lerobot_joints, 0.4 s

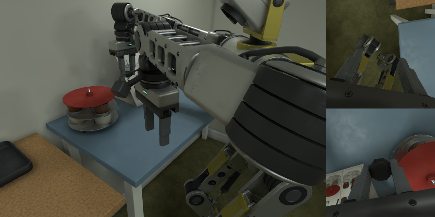R joints 103 43 -82 101 -77 104 -73, 430 -177 204, 0 1 -100, 72 69 0, 33. L joints 120 57 -100 128 -67 92 -81, 322 196 182, 0 0 -100, 48 -88 0, 60. Torso joints 349. Base. Camera 317 615 463, -2 -89 -46, -100 3 0
{"right_j1.pos": 102.6, "right_j2.pos": 42.9, "right_j3.pos": -81.9, "right_j4.pos": 100.6, "right_j5.pos": -77.0, "right_j6.pos": 104.1, "right_j7.pos": -73.5, "right_grip.pos": 30, "left_j1.pos": 120.2, "left_j2.pos": 56.8, "left_j3.pos": -99.7, "left_j4.pos": 127.7, "left_j5.pos": -67.2, "left_j6.pos": 92.4, "left_j7.pos": -81.3, "left_grip.pos": 54, "t1.pos": 349.2, "forward.pos": 0.0, "left.pos": 0.0, "turn_left.pos": 0.0}

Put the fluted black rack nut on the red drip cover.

{"right_j1.pos": 101.8, "right_j2.pos": 35.3, "right_j3.pos": -83.1, "right_j4.pos": 84.4, "right_j5.pos": -81.6, "right_j6.pos": 104.4, "right_j7.pos": -83.7, "right_grip.pos": 24, "left_j1.pos": 120.2, "left_j2.pos": 56.8, "left_j3.pos": -99.7, "left_j4.pos": 127.7, "left_j5.pos": -67.2, "left_j6.pos": 92.4, "left_j7.pos": -81.4, "left_grip.pos": 54, "t1.pos": 349.2, "forward.pos": 0.0, "left.pos": 0.0, "turn_left.pos": 0.0}
